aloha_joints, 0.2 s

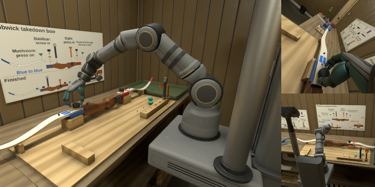R joints -16 43 -17 75 54 56 -90, 582 143 118, 1 -1 -100, 40 92 -1, 34, tips 13 16 105, 20 62 105, 6 63 105. Torso joints 581. Base. Camera -30 577 388, 50 -82 -29, -85 -53 3
[-0.281, 0.746, -0.297, 1.306, 0.946, 0.985, -1.572, 0.42, 0.013, 0.016, 0.105, 0.020, 0.062, 0.105, 0.006, 0.063, 0.105, 0.581, 0.000, 0.000, 0.000]

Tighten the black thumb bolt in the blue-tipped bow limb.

[-0.156, 1.007, -0.209, 0.845, 0.839, 1.418, -1.812, 0.34, 0.012, 0.016, 0.105, 0.020, 0.058, 0.105, 0.006, 0.058, 0.105, 0.581, 0.000, 0.000, 0.000]
